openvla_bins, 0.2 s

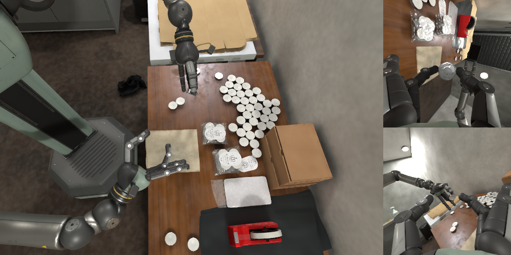R -95 42 561, 56 -83 3, 80 55 24, 51, tips 0 -38 145, 23 102 130, 0 31 146, -23 102 130. L 3 -127 680, 17 97 19, 10 18 -98, 34, tips 0 27 145, 23 -94 136, 0 -25 147, -23 -94 136. Camera 1519, 4 -40 -92

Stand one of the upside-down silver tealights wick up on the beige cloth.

139 109 134 139 135 128 103 128 131 128 128 128 128 128 128 128 128 128 128 121 137 108 104 112 131 39 128 128 128 128 128 128 128 128 128 128 128 128
